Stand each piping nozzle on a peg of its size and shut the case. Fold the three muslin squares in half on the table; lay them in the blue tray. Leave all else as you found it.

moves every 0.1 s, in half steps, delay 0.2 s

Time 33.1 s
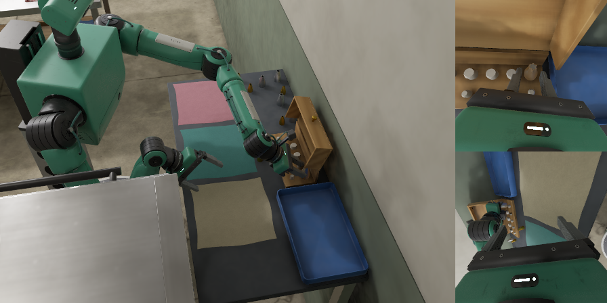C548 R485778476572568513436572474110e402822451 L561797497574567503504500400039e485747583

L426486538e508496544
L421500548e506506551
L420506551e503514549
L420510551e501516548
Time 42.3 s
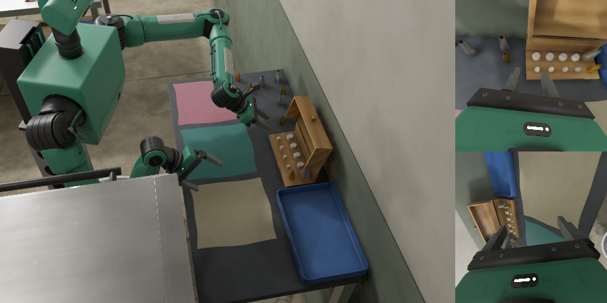C548 R485778476572568513436572474110e402822451 L534790554575567502503499400048e480743642

L494504599
L508506598
L527510592501500502500
L544514585501500502503e467500542
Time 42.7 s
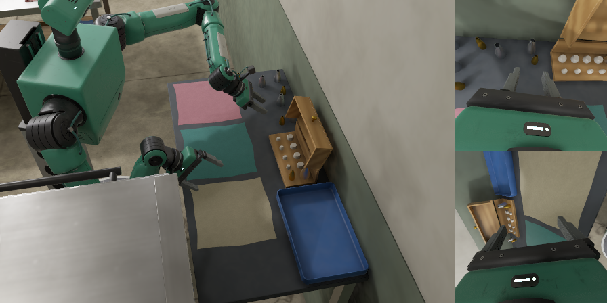C548 R485778476572568513436572474110e402822451 L534791573574567503504500400048e469742662

R497502499 L552520578e476502529
L552526570e485506518
L542538547e498516501
L533548523e510522486
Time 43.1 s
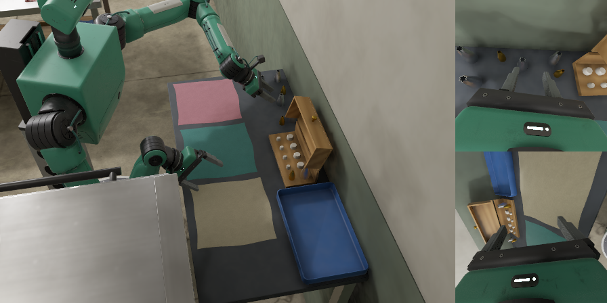C548 R484778476572569513436572474110e402822451 L545795590574568503504500400051e461742672

L521548506e519522475
L515540500
L508528499
L504516499
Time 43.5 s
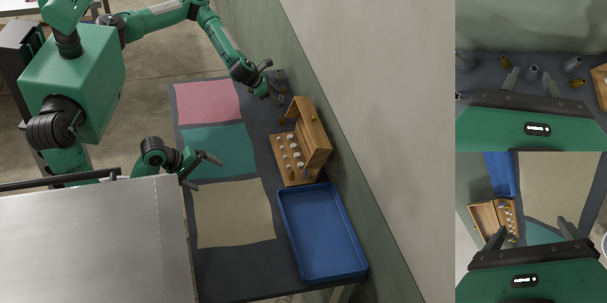C548 R485778476572569513436572474110e402822451 L551805593574568503504500400051e462745671

L499506498
L497502499
hold
hold
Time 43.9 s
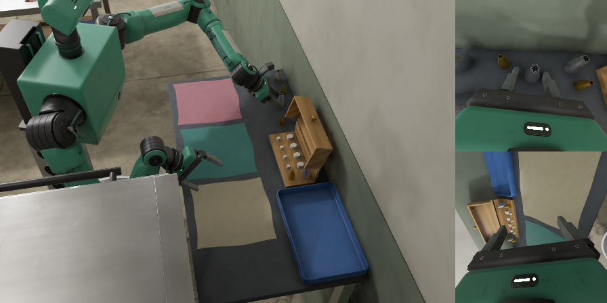C548 R485778476572569513436572474110e402822451 L552807593574567503504500400051e462747670

hold
hold
L497500497
hold
L497500497
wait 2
L497500499500500500496
L499500498
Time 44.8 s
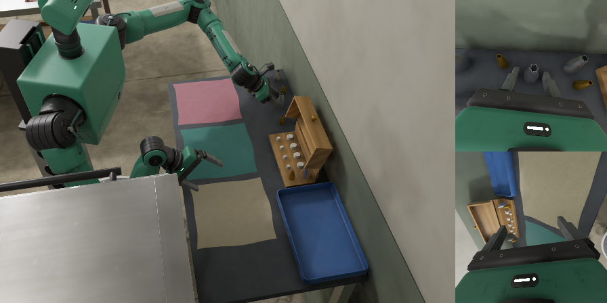C548 R485778476572569513436572474110e402822451 L552807593574567503504500400051e463747670

L499500498500500500496
hold
L497500499499500498496
hold
